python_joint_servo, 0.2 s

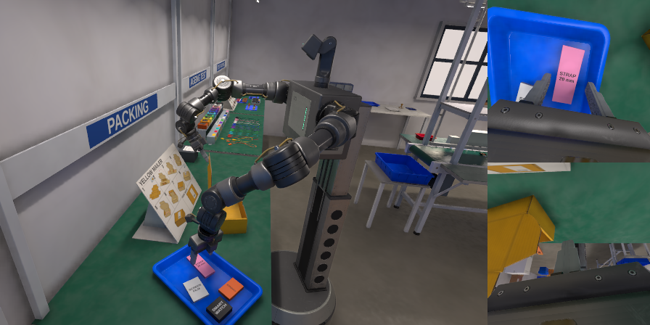R joints 94 7 -127 59 -74 54 -39, 523 -149 193, -53 19 -83, -11 -98 -15, 0. L joints 84 43 -125 78 -38 8 -109, 572 377 55, 13 -20 -97, -84 -54 0, 63. Torso joints 837. Base. Camera 610 1115 774, -20 -89 -42, -98 18 8
right.servo_j([1.647, 0.126, -2.216, 1.027, -1.288, 0.948, -0.678])
right.gripper.move(0.000)
left.servo_j([1.472, 0.758, -2.177, 1.355, -0.668, 0.146, -1.902])
left.gripper.move(0.063)
torso.move(0.837)
base.move(0.000, 0.000, 0.000)

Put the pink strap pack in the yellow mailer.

right.servo_j([1.647, 0.127, -2.214, 1.029, -1.288, 0.947, -0.677])
left.servo_j([1.406, 0.728, -2.174, 1.293, -0.623, 0.145, -1.917])
